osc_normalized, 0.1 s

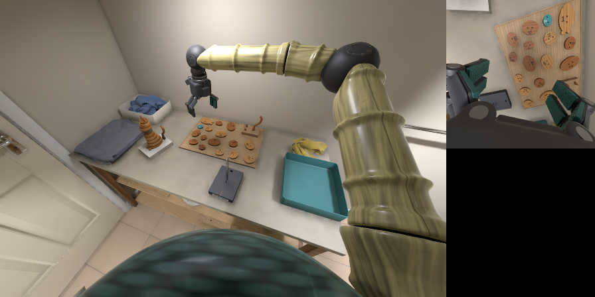R 767 149 251, 0 0 -100, 66 -75 0, 112. Base. Head 4 46. Camera 130 5 657, 69 5 -72, 7 -100 0

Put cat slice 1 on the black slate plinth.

[0.011, 0.000, -0.002, 0.001, -0.006, 0.000, -0.34, 0.000, 0.000, 0.000, 0.000, 0.000]
